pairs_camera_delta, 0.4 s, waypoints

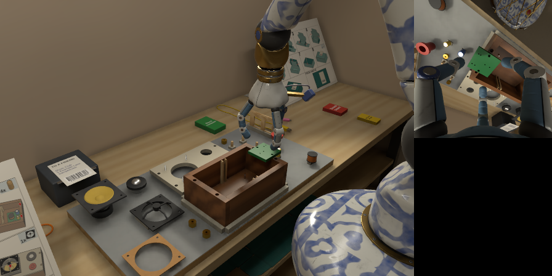R 146 -7 893, 3 86 52, -69 39 -61, 76, tips 0 -46 147, 40 23 147, -40 23 147. Base. Camera 584, 0 -87 -49

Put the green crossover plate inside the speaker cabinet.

position x=-13 y=+8 z=-9 rotation rx=+11.1 ry=-7.2 rz=-25.4 grip=-12 thumb thumb_x=+0 thumb_y=+6 thumb_z=+0 index index_x=-7 index_y=-4 index_z=+0 middle middle_x=+7 middle_y=-4 middle_z=+0 | base forward=+0 left=+0 turn_left=+0.0
